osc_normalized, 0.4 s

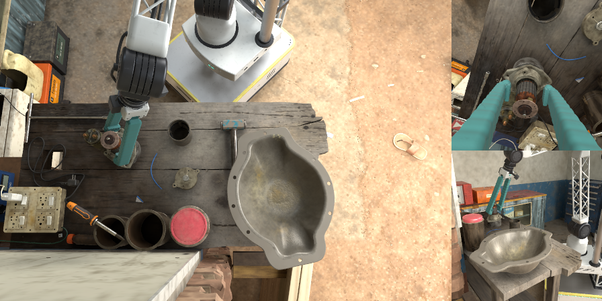R 732 262 124, 38 -18 -91, 42 91 0, 80. Camera 664 670 1152, -14 -15 -98, -71 71 0

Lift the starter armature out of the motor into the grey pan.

[0.001, 0.001, 0.000, 0.000, 0.000, 0.000, 0.57]
